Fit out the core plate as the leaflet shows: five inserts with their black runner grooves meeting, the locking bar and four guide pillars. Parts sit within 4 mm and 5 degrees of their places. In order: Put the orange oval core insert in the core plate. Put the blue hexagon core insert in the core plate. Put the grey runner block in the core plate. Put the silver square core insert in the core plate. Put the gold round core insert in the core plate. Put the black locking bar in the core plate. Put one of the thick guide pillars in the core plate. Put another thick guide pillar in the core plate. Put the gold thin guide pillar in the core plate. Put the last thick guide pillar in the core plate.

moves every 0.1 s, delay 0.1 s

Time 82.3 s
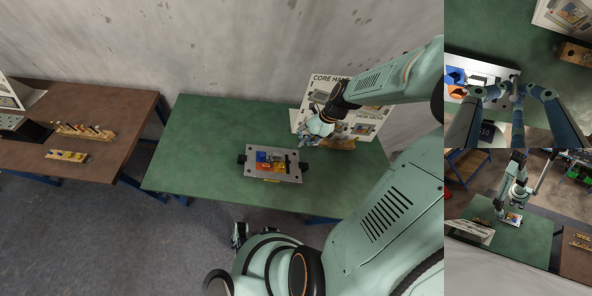C560 R587637337501600502592500461008t500480647i507504645m494504646e564518276

R441500473
R441499473500500501500i484487488m516485487
R442499473501500501500
R442499473
R441499474
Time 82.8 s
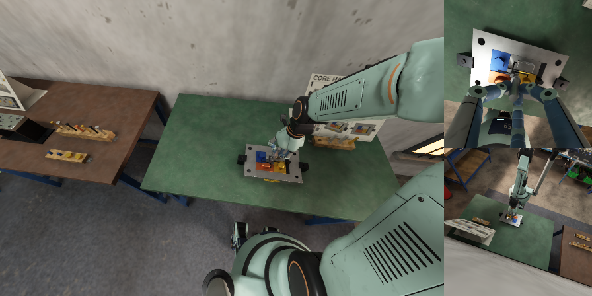C560 R555637322502600504592500461008t500480647i507504645m493504646e553510263

R445503476
R451510478500500501500
R465515484
R482519492
R494517499
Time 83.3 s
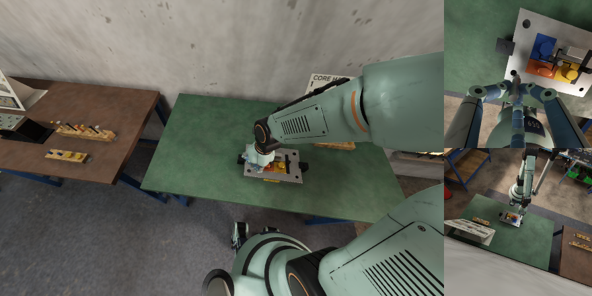C560 R531642311502600504592500461008t500480647i507504645m493504646e546509259

R499509501t500519490i485487488m516485487
R500503500
R500501500
R500501500
hold
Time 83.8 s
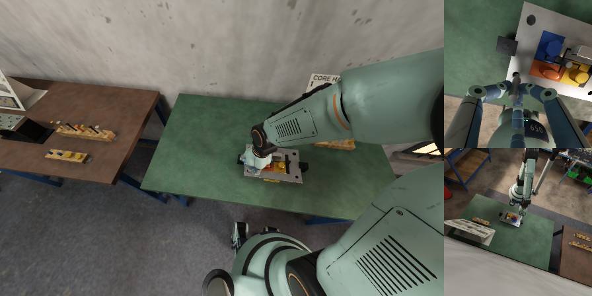C560 R530646311501600504592500461008t500480647i507504645m493504646e545510263

hold
hold
R500500500500500501500
R501502501499500504500
R502503502499500505500
R502504501t500520490i486488489m515485488
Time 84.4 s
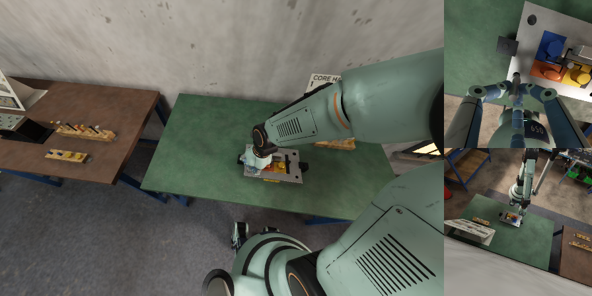C560 R530646311499600503592503461008t500480647i507504645m493504646e545511264

R501505500
R500505500
R500505500
R500505500
R500505500
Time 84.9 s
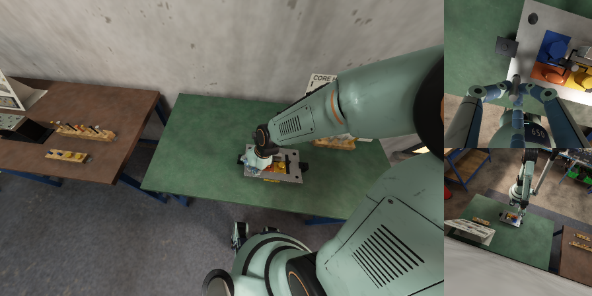C560 R530649311496600503592505461008t500480647i507504645m493504646e545512266

R500505500
R500505500
R500505500
R500505500
R500505500
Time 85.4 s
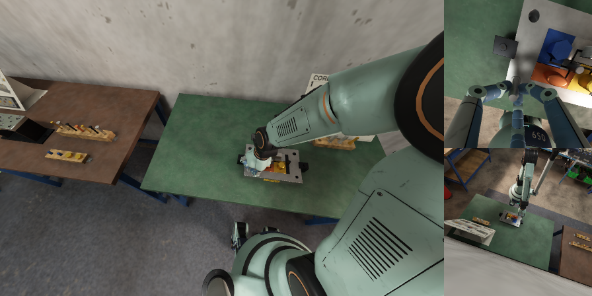C560 R530652311496600503592505461008t500480647i507504645m493504646e545513269

R500504500
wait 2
Rt500516493i490491493m512490492
R500502500t500505498i497497498m504496498
R500501500t500499500i501500500m499500500
R500499500t500497500i503501500m497501500
R500494500t500495500i504502500m496502500
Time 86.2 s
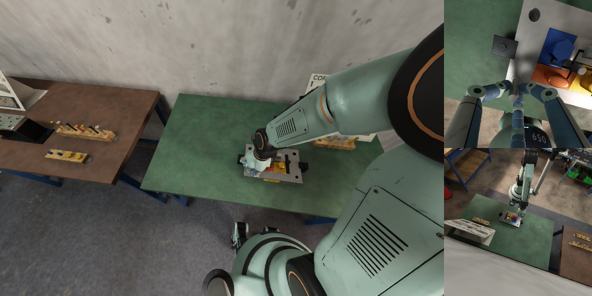C560 R530653312496600503592505461011t500478647i508505646m492504646e544514270

R500485500t500486499i518511500m480511499
R500472500t500489500i517510501m482510500
R502462500t500497500i512507501m487508500
R516463506t500503500
R533472513t500504500
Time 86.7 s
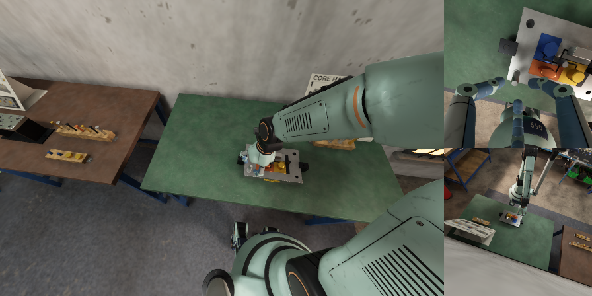C560 R532639312496600503592505461045t500467647i525514646m474515646e547509260

R547485520499500499500
R555496523
R558503524
R559505523500500498500
R559506524
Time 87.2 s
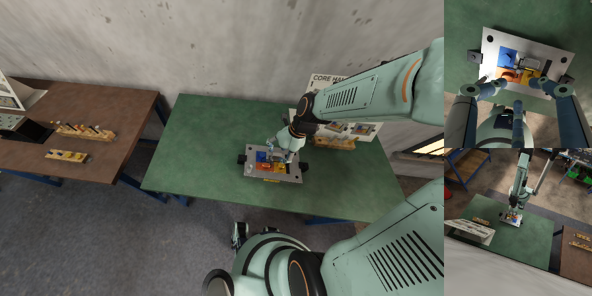C560 R559634323496600502592505461044t500470647i526514646m474515646e553509260

R560506524499500498500
R559505524
R559505524500499498500
R559506524
R559506524500500498500
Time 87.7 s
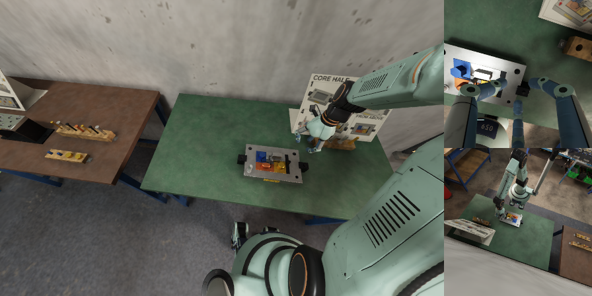C560 R590637336497600501592503461044t500470647i526514646m474515646e564516273

R560506525
R559505524500500498500
R558505524
R558506524500500498500
R553509522
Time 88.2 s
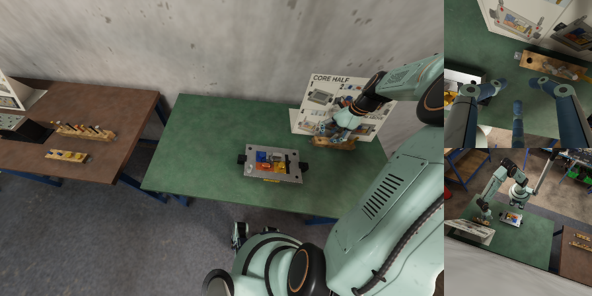C560 R623639349498600500592502461044t500470647i526514646m474515646e580530285

R546512519
R531515513
R516516507
R505511503
R501506501
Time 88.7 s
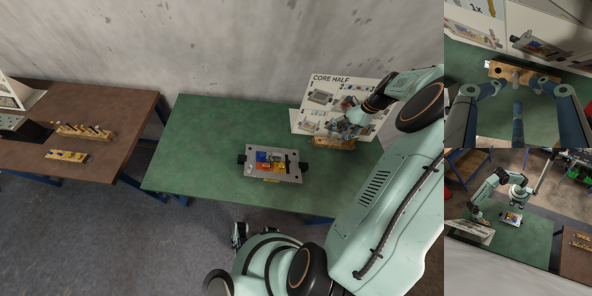C560 R640646356499600500592501461044t500470647i526514646m474515646e592546293

R500503500500500499500
hold
hold
hold
R500503498t500505500i496498500m503498500
R500507496
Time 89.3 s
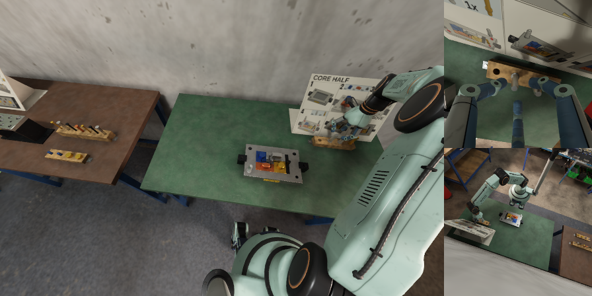C560 R640647356500600500592500461042t500471647i525514646m474515646e592546293

R500511496t500505500i496498500m503498500
R501514497t500505500i496498500m504498500
R501515498t500505500i496498500
R500514499t500505500i496498500m504498500
R500510500t500506500i496498500m503498500
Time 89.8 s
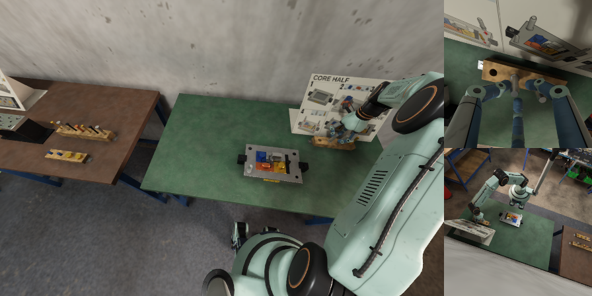C560 R640654354500600500592500461028t500480647i519511646m479512646e593548294

R500506500t500500499i496498500m503498500
Rt500499499i496498500m504498500
Ri496497500m504498500
Ri496497500m504498500
Ri496497500m504498500
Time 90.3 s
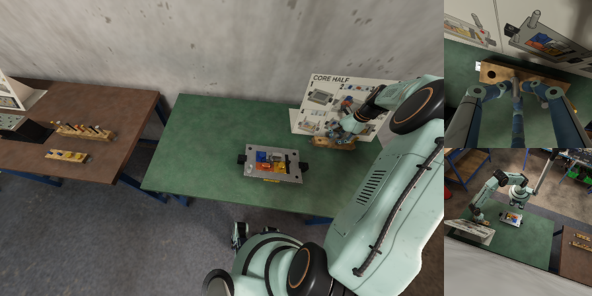C560 R640656354500600500592500461021t500480646i514508647m484509646e594549295

Rt500499500i495498500m504498500
Ri495498500m504497500
Ri495497500m504497500
Ri495497500m504497500
Ri499499499m504498500
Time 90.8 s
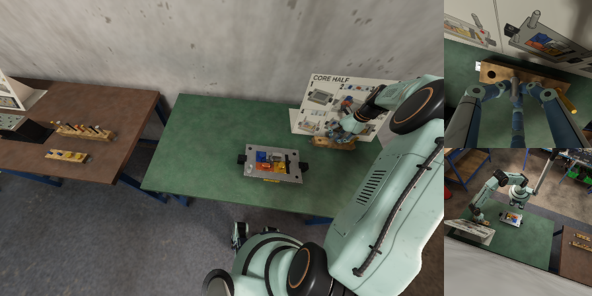C560 R640655354500600500592500461013t500478647i508505648m490506647e594549295

Rm502499500
Rt500507497i490494494m507496495
Rt500513495i483490489m514491490
Rt500513495
Ri487491491
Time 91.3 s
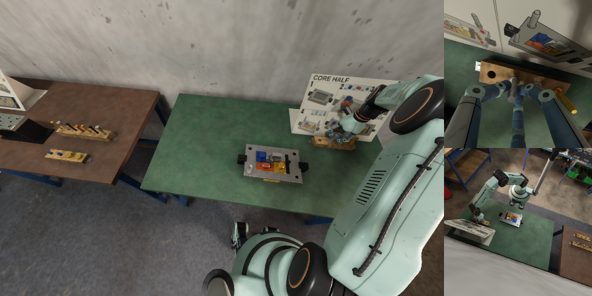C560 R640656354500600500592500461007t500479646i504503645m494505645e594549295

Ri489491492
Rt500513494i488491492m511491492
Rt500510496i491493494m510494494
Rt500503499i496498498m504498498
Rt500499500i500501500m499501500
Rt500497500i502502500m497501500
Rt500495500i504502500m496502500
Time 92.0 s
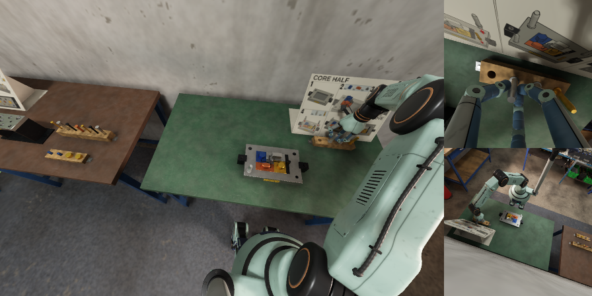C560 R640655354500600500592500461011t500477647i506504646m492506646e594549295

Rt500487500i517510500m486507500
Rt500492500i518510500m486507501
Rt500499500i513507500
Rt500505500i506503500
hold
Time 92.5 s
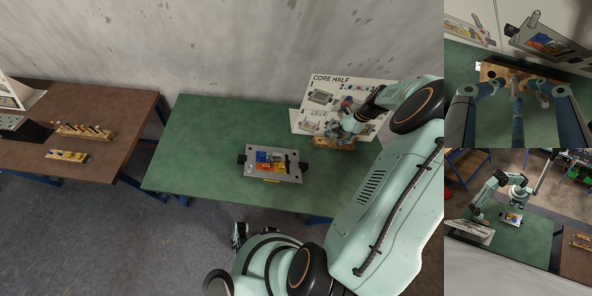C560 R640656354500600500592500461040t500469647i523514646m478513646e594549295

Rm499501500
hold
hold
Rm499500500
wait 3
R499500499500501500500
hold
R500500499
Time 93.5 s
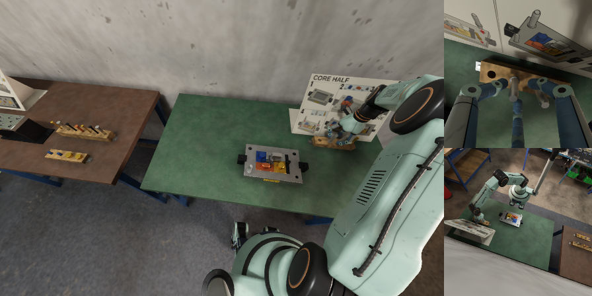C560 R640656354500600500592500461040t500472647i524514646m476514647e594549294

hold
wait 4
Rt500505500i496497500m505498500
R499501500
Rt500505500m505497500
Rt500505500i496498500m504497500
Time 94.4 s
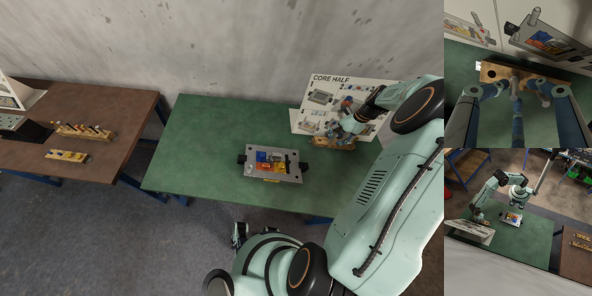C560 R640656354500600500592500460033t500476647i521512646m479513647e594549294

Rt500505500i496498500m504497500
Rt500501500i496498500m505497500
Rt500499500i496498500m505497500
Ri496498500m505497500
Ri496498500m505497500
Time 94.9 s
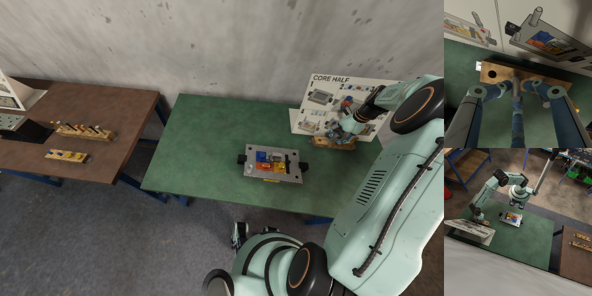C560 R640656354500600500592500460021t500479647i515509647m486508647e594549294

Ri496497500m505497500
Ri496497500m505497500
Ri496497500m505497500
Ri495498500
Ri495497500m501500499
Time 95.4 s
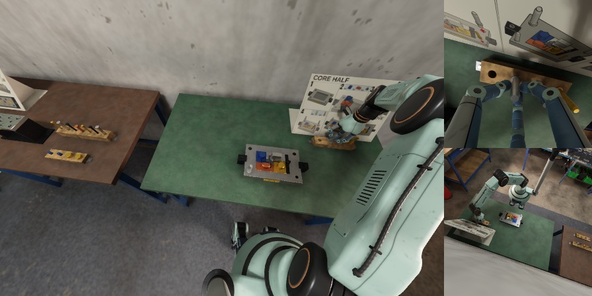C560 R640656354500600500592500460013t500478647i511506647m491505648e594549294

Rt500508497i493496495m509495494
Rt500514494i486492490m516490489
Rt500514494i487492490
hold
Ri490491492m513491491
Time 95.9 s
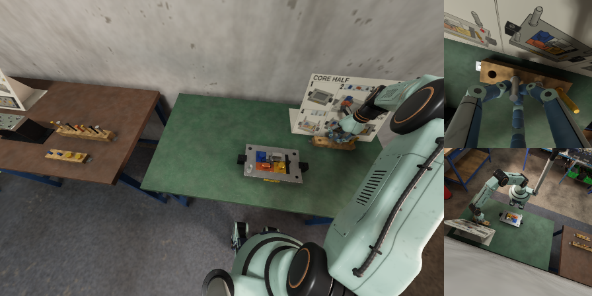C560 R640656354500600500592500460008t500479647i506505645m495504646e594549294

Rt500514494
Ri489490492m513490491
hold
Rt500515493i488490491m513490490
R500496500t500516493i488489491m514489490
R500490500
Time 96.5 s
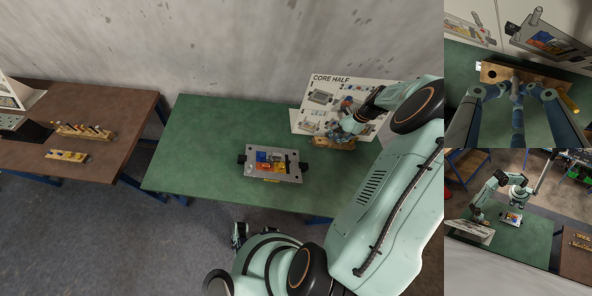C560 R640656354500600500592500460008t500479647i507505645m495504646e594549294

R500479500t500516492i487488490m514489489
R498466499t500517492m514488489
R487462498t500519491i485487488m516487487
R468470495i484486488
R452482494t500519490
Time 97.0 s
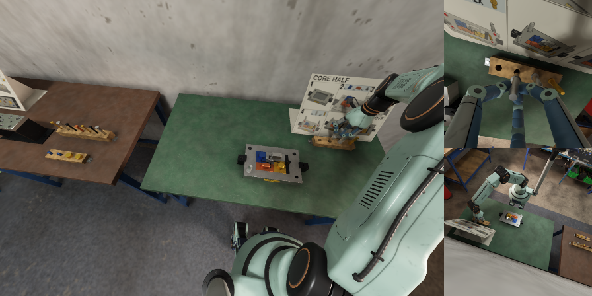C560 R636641353500600501592500460007t500479647i507504645m495503646e587538290

R443493493500500501500m516487487
R439499493
R439501492500500501500
R439502492
R438502492501500501500
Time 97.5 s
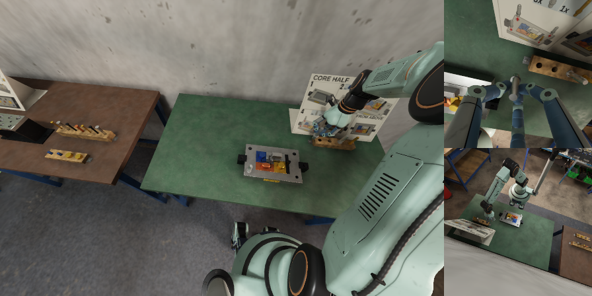C560 R608639350500600501592500461007t500479646i507504645m495503646e574527285

R439502492i485486488
R439502492500499502500
R438502493i486485488m515486488
R438502493
R439502493
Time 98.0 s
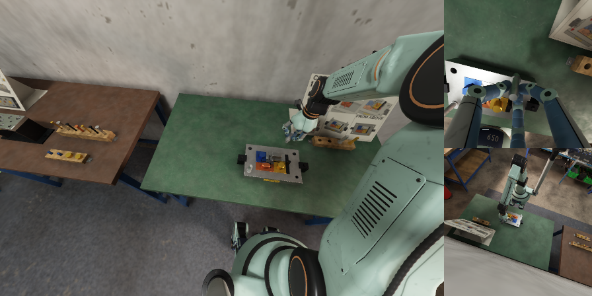C560 R571640345499600502592501461007t500479647i507504645m495503646e557519279

R439502492500500502500
R442503492501500502500
R447504493
R457506495
R473509497
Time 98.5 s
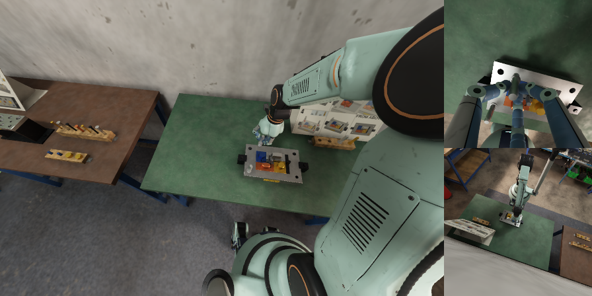C560 R542642341499600503592502462007t500479647i507504645m495502646e548518278

R487509499t500520490i486486488m514487489
R496506500
R500503500
R500502500
R500501500
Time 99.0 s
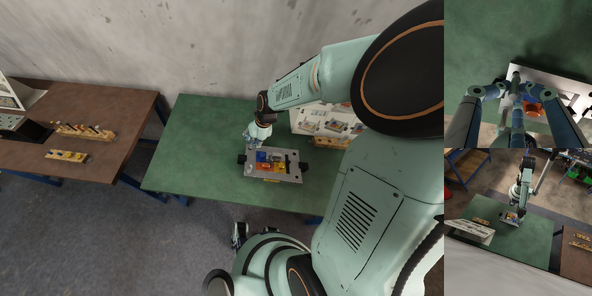C560 R535646340498600503592503461007t500479647i507504645m495502646e545519280

hold
Ri487485488m513487489
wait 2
R500500501500500501500
hold
R501502501500500501500
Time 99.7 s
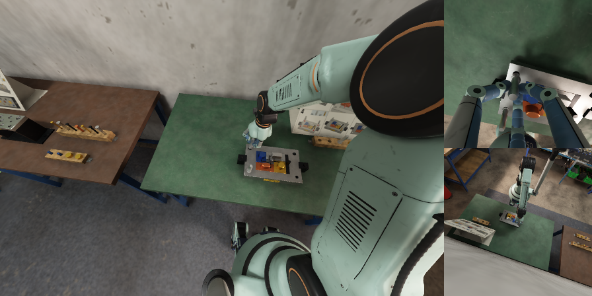C560 R535646341497600503592503461007t500479647i507503645m495502646e546520280

R501504500i488485489m512486490
R501505500
R500505500
R500505500
R500505500
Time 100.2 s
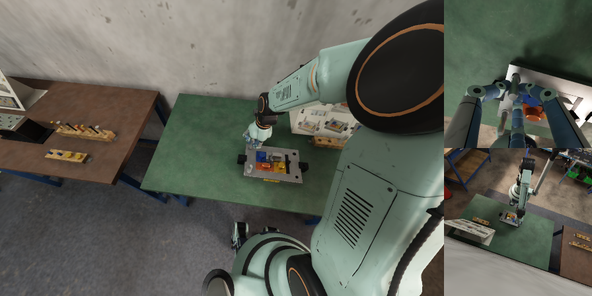C560 R535648341496600503592504461007t500479647i507503645m495502646e546521282

R500505500
R500505500
R500505500t500521489m511487490
R500505500
R500505500
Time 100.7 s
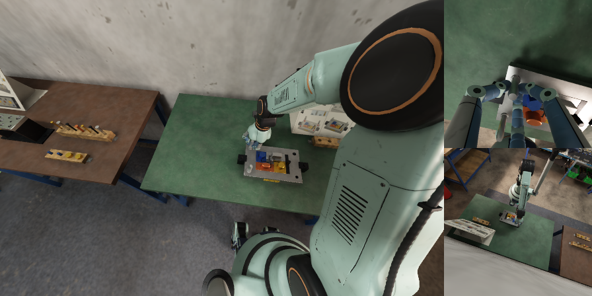C560 R535651341496600503592504461007t500479647i507503645m495502646e545522283

R500505500
R500504500
hold
Ri489485490m510487491
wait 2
Rt500511495i494493495m505493496
Rt500501500i499500500m501500500
R500500500t500498500i502501500m498501500
R500498500t500496500i504502500m496502500
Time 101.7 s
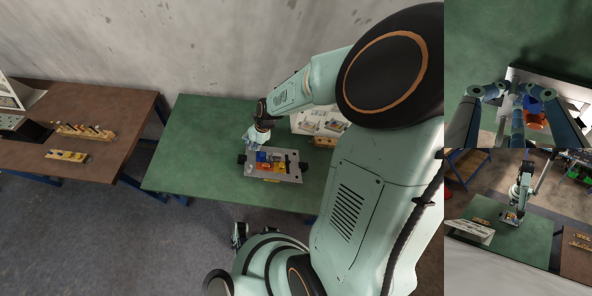C560 R535653341496600503592504462010t500477647i508504646m494503647e545523285

R500493500t500490500i514507500m486508500
R500485500t500488499i517510500m480511499
R500473500t500494500i512508501m485509500
R502463500t500503500
R516463501499501500500t500506500
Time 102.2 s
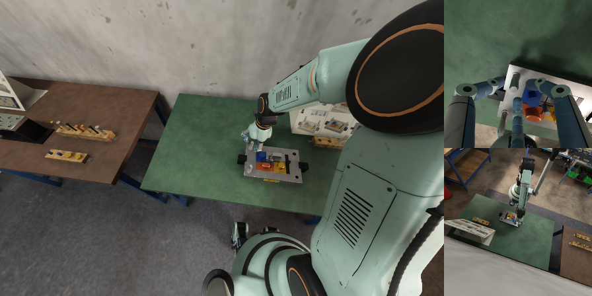C560 R535644341496600503592504462043t500466647i524513646m477513646e546518278

R534470502499502500500
R549484504499503500500
R557496505499503499500
R561502505499504499500
R562504505500504499500
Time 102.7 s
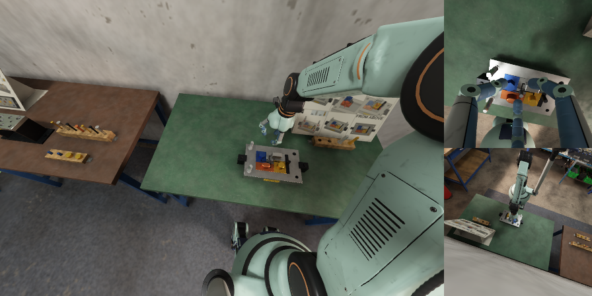C560 R557634342496600502590504457041t500471646i524514646m475514646e555516275

R563504505500504499500
R562504505499504498500
R562505504499503498500
R562505505500503498500
R563504505500504498500
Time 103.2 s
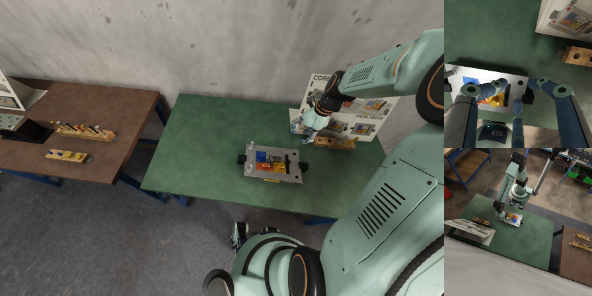C560 R588636345497600501587503452041t500471646i524514646m475514646e565520279

R562504505500504499500
R562505504500504499500
R561505505500503498500
R562504505500503498500
R562504505500504499500
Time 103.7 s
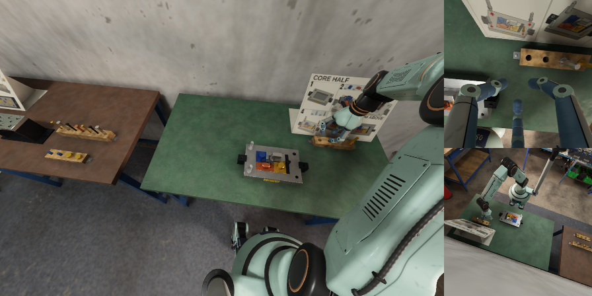C560 R622638347498600501584502446041t500471646i524514646m475514646e581530285

R562504505500504499500
R561505505500504498500
R556508504500503498500
R548510504500503499500
R532513503
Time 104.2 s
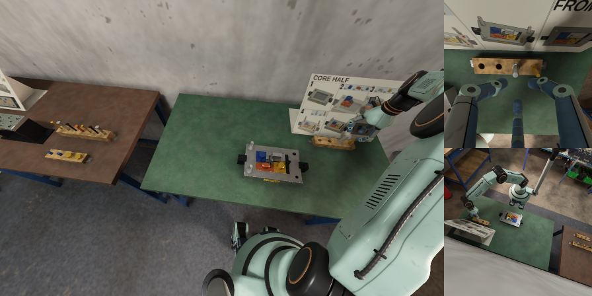C560 R658641350499600500580501440041t500471646i524514646m475514646e602553290

R516514502
R506510501
R501505500
R500503500
hold
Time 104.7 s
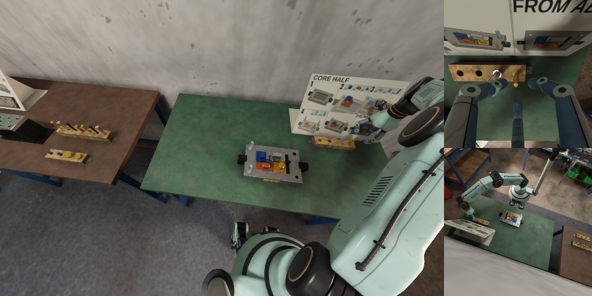C560 R664646350500600500579500439041t500471646i524514647m475514646e605558291

hold
hold
R500503500500501500500t500505500i496498500m503498500
R500507500
R500511500t500505500i496497500m504498500
R500514500t500505500i496497500m504498500
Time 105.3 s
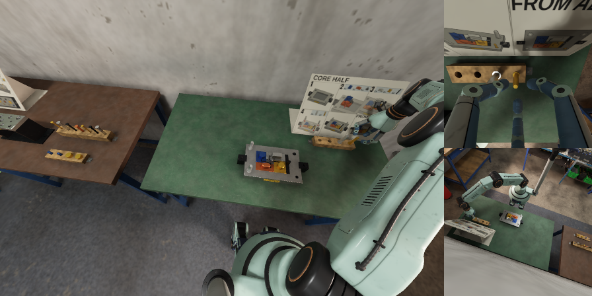C560 R664648350500600500578500438035t500475646i522513647m477513646e606559292

R500515500t500505500i496497500
R500513500t500505500i496498500m504498500
R500510500t500505500i495498500
R500506500t500505500i495498500m504498500
Rt500505500i495497500m504498500
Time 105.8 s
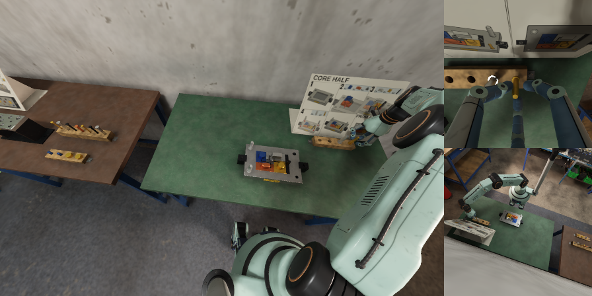C560 R664655350500600500578500438021t500483647i515509647m483510646e607562293

Rt500505500i496497500m504498500
Rt500499500i495497500m504498500
Ri495497500m504498501
Ri495497499m504498500
Ri499500500m504497500
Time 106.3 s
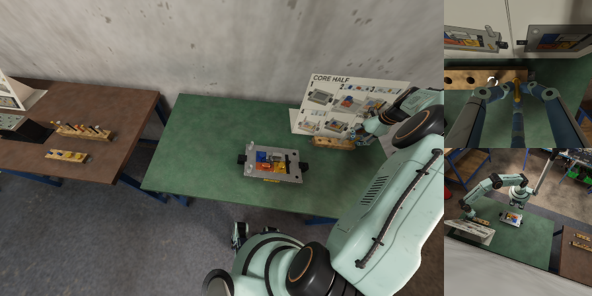C560 R664655350500600500578500438012t500484647i510506647m488507647e607562293

Rm505497500
Rt500504498i495497497m504498497
Rt500511495i486492492m511494493
Rt500517491i479488485m517490487
Rt500516492i482488487m516490489
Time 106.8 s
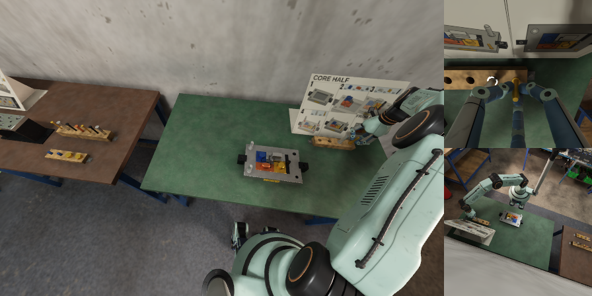C560 R664655350500600500578500438007t500484647i507504646m491505646e607562293

R500500500t500512494i487490491m513492492
Rm511491492
Rt500513494
R500499500i488489491
R500493500
R500485500
